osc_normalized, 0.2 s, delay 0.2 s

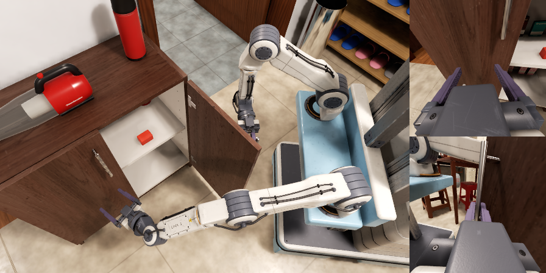R 542 39 619, -17 98 -5, 98 17 0, 12. L 1040 238 518, 81 -47 -34, -50 -87 0, 80. Camera 684 518 1528, 4 -51 -86, -99 -11 2

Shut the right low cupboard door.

[0.216, 0.165, 0.000, 0.000, 0.001, -0.213, 1.00, 0.000, 0.000, 0.000, 0.000, 0.000, 0.000, -1.00]
